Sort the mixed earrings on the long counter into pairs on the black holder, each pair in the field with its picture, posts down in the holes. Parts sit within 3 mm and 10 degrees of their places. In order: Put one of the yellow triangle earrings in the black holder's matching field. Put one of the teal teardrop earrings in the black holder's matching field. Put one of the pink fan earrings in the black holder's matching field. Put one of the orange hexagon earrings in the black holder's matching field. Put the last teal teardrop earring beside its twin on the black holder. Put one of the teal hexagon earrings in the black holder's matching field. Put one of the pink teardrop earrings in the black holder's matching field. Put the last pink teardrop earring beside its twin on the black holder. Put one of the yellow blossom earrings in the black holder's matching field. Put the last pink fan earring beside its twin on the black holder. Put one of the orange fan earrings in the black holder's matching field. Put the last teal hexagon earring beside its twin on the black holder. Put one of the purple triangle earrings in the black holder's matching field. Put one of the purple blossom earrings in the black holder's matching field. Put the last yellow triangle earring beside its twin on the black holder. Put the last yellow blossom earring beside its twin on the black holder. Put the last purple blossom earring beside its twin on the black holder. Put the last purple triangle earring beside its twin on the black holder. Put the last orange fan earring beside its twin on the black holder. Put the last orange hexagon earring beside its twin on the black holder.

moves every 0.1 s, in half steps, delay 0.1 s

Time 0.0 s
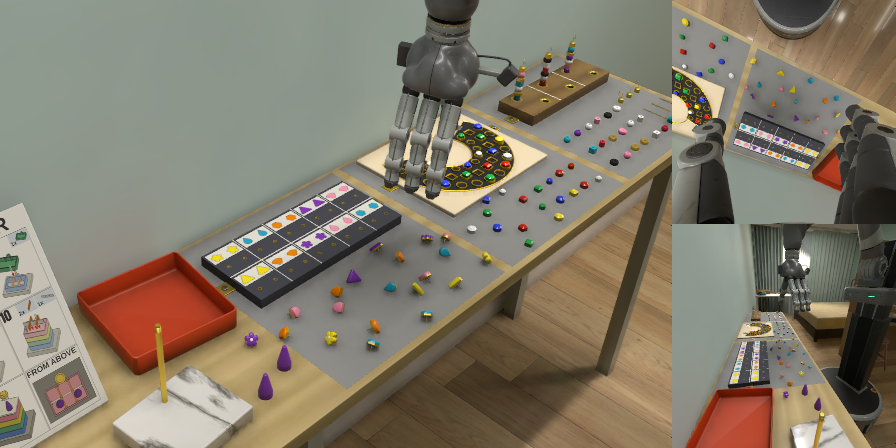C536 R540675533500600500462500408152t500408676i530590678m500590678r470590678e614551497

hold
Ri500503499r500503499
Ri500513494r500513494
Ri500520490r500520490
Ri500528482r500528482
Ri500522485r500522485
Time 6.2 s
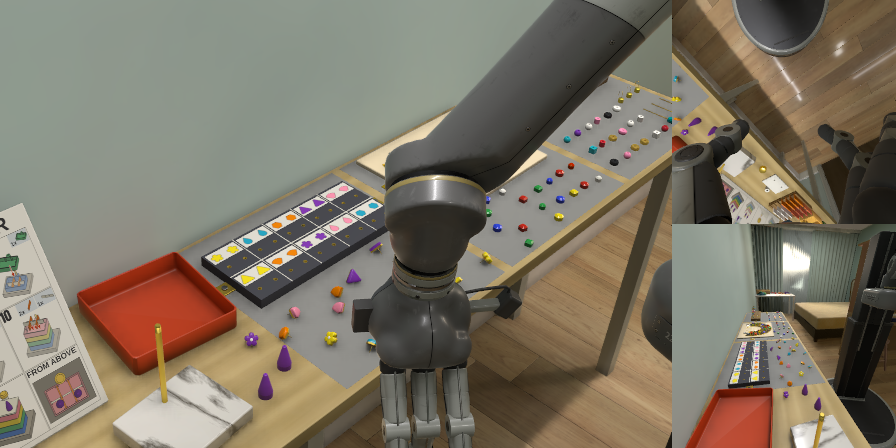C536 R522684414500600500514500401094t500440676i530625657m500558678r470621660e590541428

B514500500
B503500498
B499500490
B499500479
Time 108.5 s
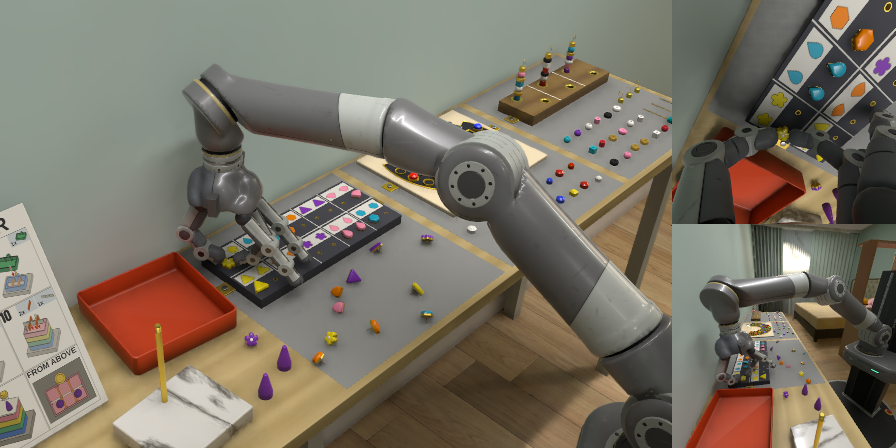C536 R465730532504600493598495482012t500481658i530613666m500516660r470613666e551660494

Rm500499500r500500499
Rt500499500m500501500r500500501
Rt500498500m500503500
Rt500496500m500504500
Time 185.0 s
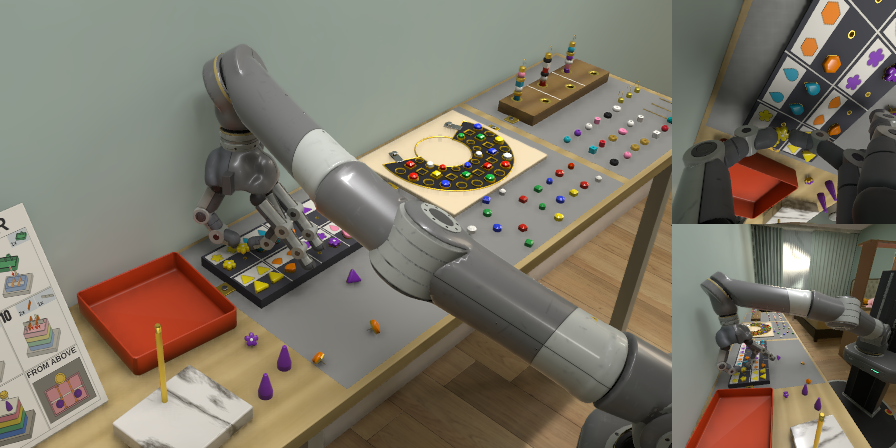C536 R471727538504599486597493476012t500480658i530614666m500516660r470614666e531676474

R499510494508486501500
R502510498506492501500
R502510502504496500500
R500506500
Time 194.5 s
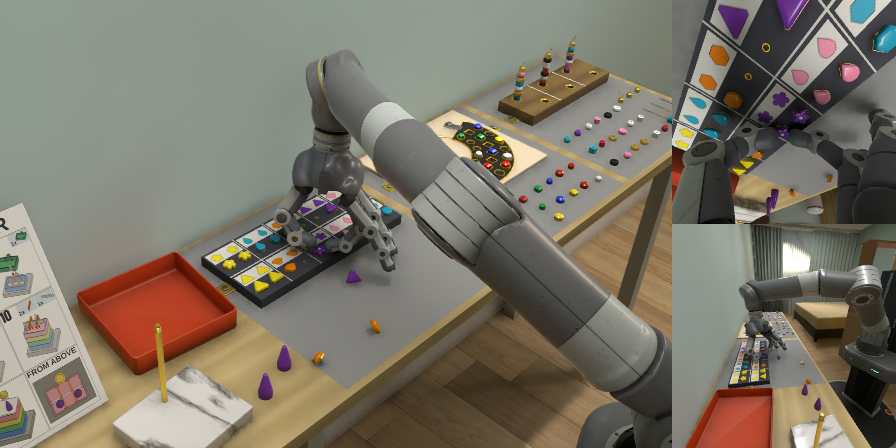C536 R501730543495598479599503486012t500481658i530613666m500516660r470613665e542655466

R500500500500492500500
R500500500500490500500
R500500500500490500500
hold
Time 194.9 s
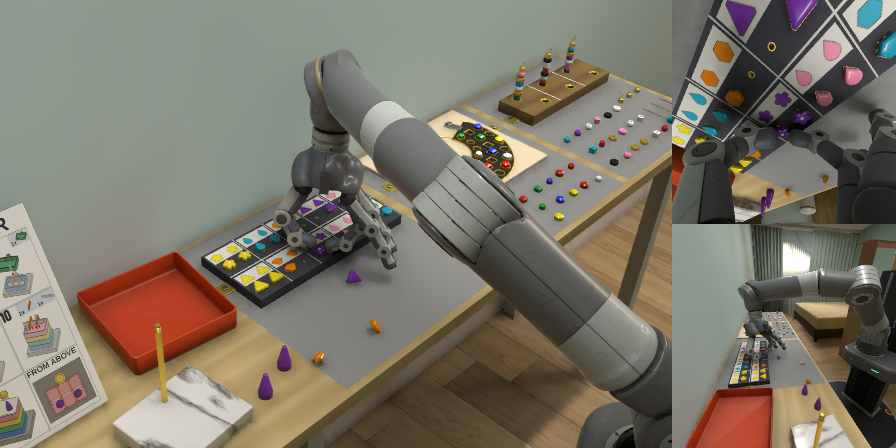C536 R501730543496598479600503492012t500481658i530613666m500516660r470613665e542655467

hold
Rt500501500r500500501
Rm500499500r500500501
Rt500499500m500501500r500499500
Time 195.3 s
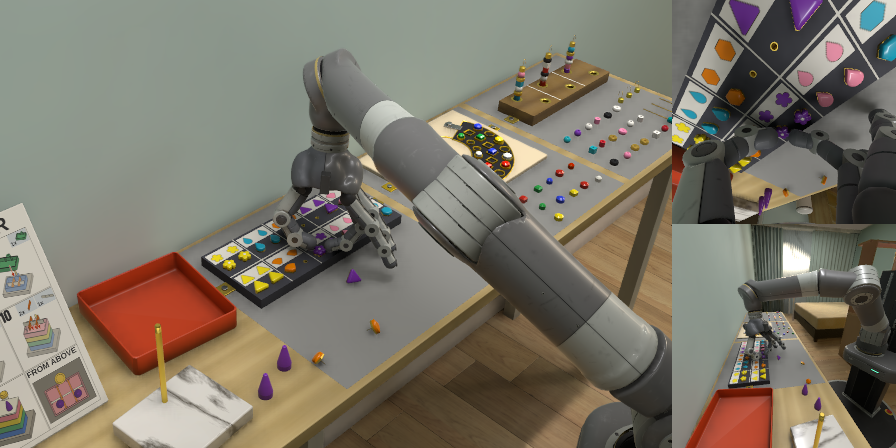C536 R501730543496598479600503494012t500481658i530613666m500516660r470614665e542655467

Rt500498500m500503500r500499500
Rt500496500m500504500
Rt500493500i500504497m500508500r500505496
Ri500508494r500508494
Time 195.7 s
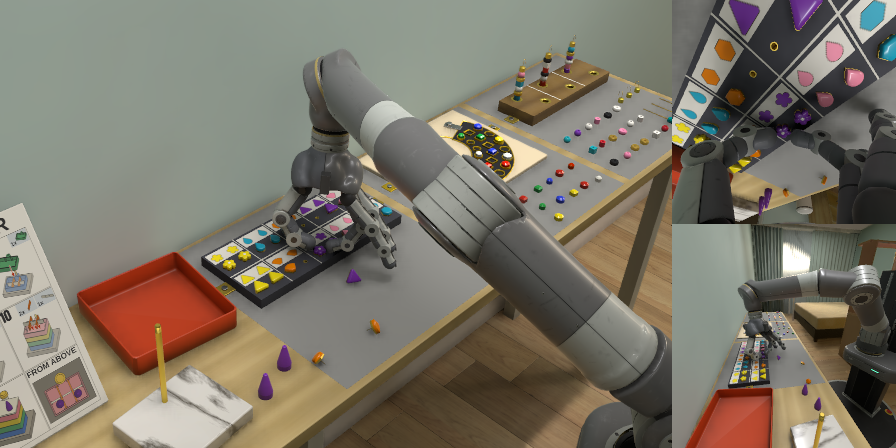C536 R501730543496598479600503493017t500478658i530613666m500519660r470613666e542655467

Rt500496500i500509493r500508494
Ri500507494r500506496
Ri500505496r500505496
hold
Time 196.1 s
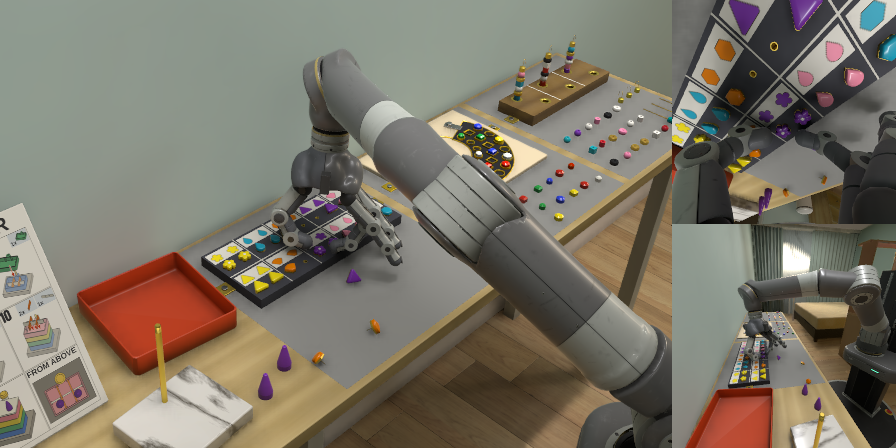C536 R501730543496598479600503493027t500474658i530622659m500524660r470622659e542655467

R500492500r500502498
R502480500502498500500
R507462493510494499500
R515450485520490496500
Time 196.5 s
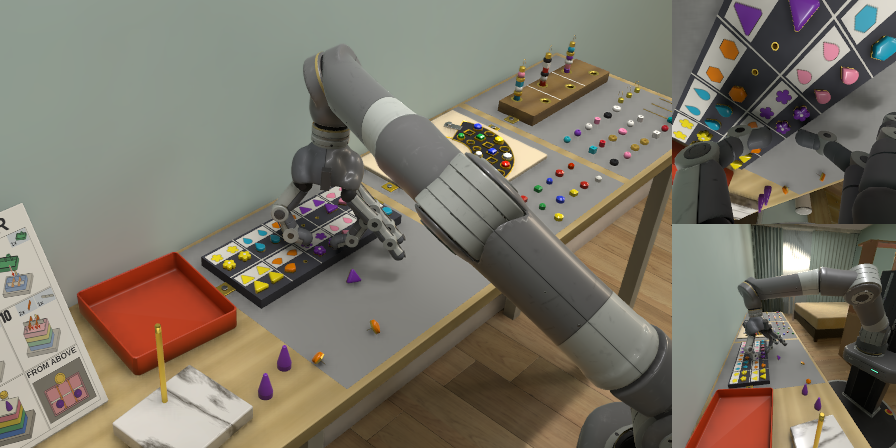C536 R502727543497598480600502495028t500473658i530625657m500524660r470624657e543654467

R522458474532484493500e531450417
R528478470540480493500e552436401
R531490467542478494500e566434404
R529502469540480497500e573442415
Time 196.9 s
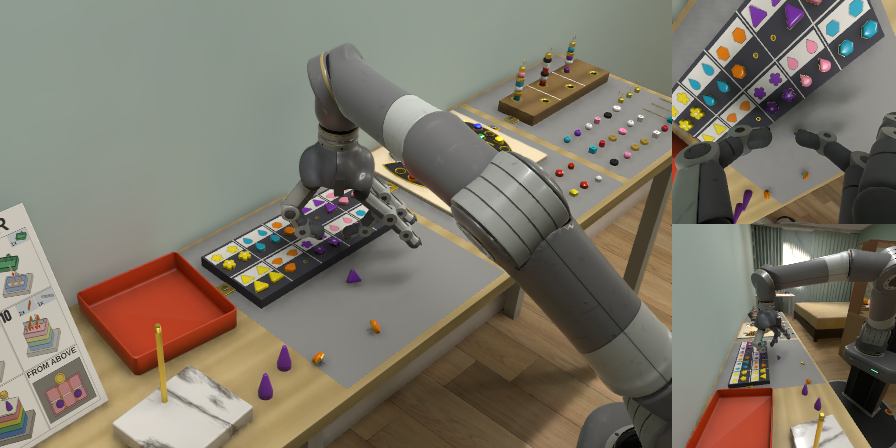C536 R507720537501600505600499508028t500473658i530625657m500524660r470624657e551643450

R528514472538480497500e576450429
R526520474536480497500e575458441
R522530476532482499500e558472449
R518538480526486500500e534488453
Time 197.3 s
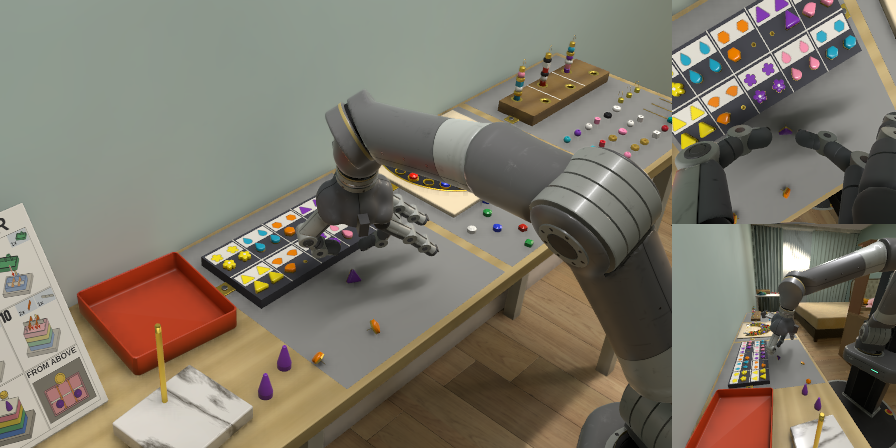C536 R513723532499595532597494522028t500473658i530625657m500524660r470624657e568631435

R511532487516492499500
R503520494
R500510498502500500500
hold
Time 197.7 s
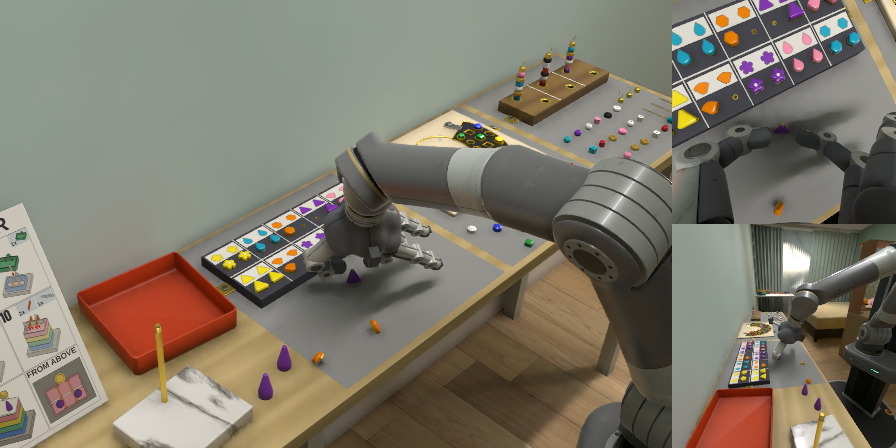C536 R515729530497591541596491527028t500473658i530625657m500524660r470624657e572630428

hold
hold
R502510502
R502520504
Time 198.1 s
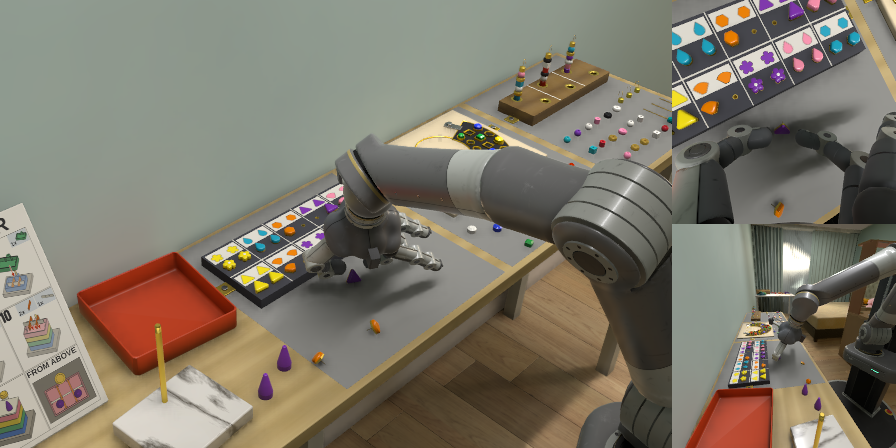C536 R515729530497591542596491527028t500473658i530625657m500524660r470624657e572630428

R502524504
R502522502
R500516502
R500510500
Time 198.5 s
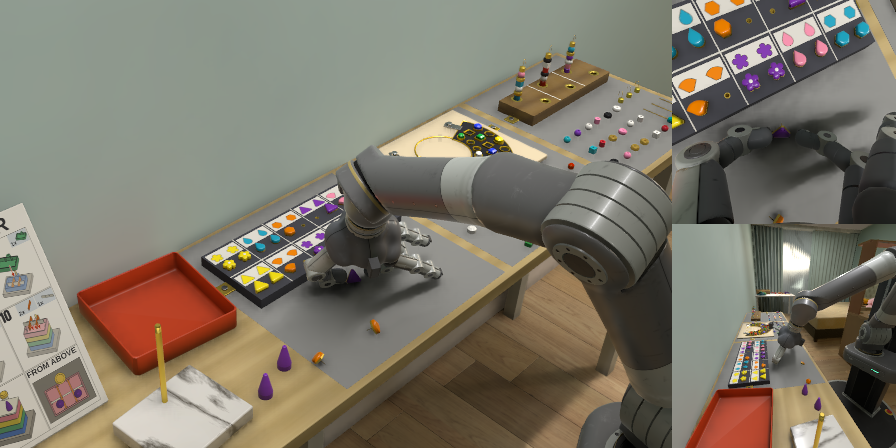C536 R515734531497591541596491527028t500473658i530625657m500524660r470624657e569631428

R500506500
R500504500
hold
hold
Rt500504500m500495499
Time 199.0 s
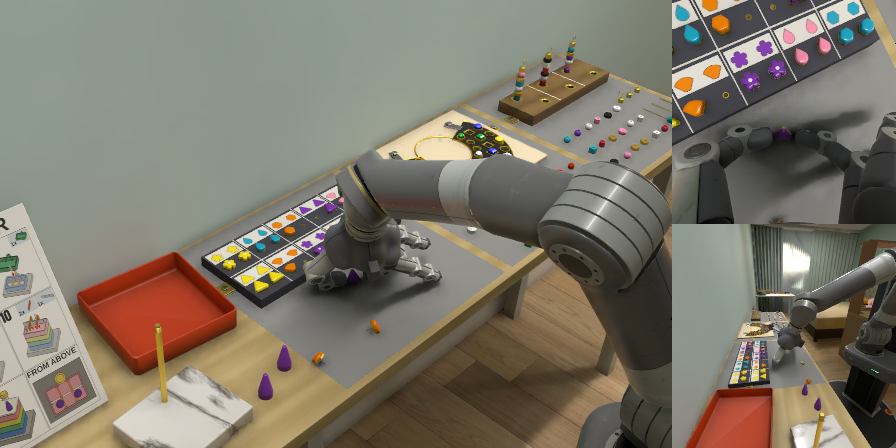C536 R515736531497591541596491527028t500474658i530625657m500524660r470624657e569631428

Rt500505500
Rm500495500
Rt500504500m500495500
Rm500495500
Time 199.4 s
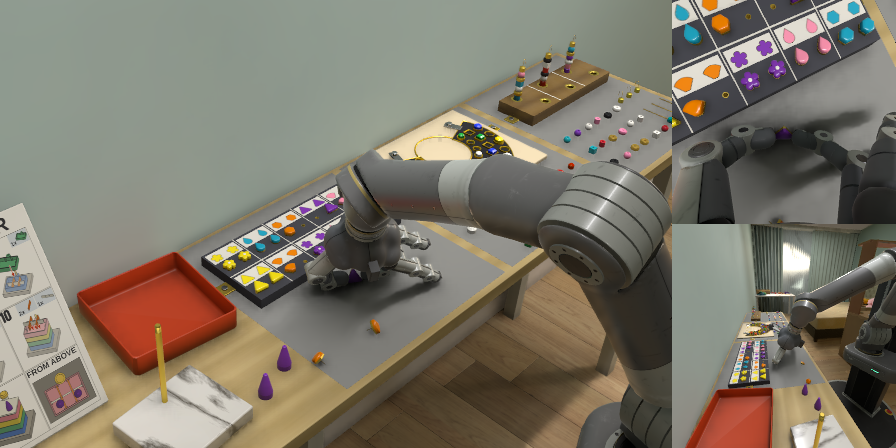C536 R515736531497591541596491527019t500478658i530625657m500520660r470624657e569631429

Rt500499500m500498500
Ri500499501m500497498r500498502
Ri500497503r500495504
Rt500501499i500495504m500497498r500494505
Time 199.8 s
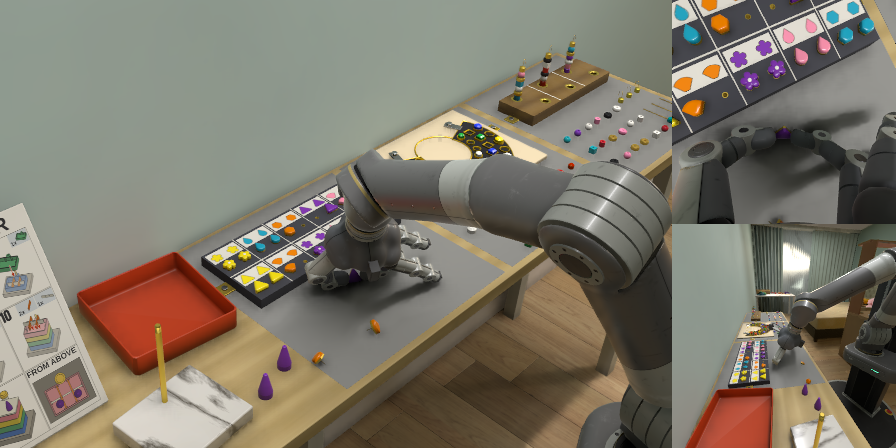C536 R515736531497591541596491527017t500477658i530624658m500518660r470624658e569631428

Rm500497499r500494505
Rt500502500i500497503r500495504
R498500498i500495504r500495504
R498498498
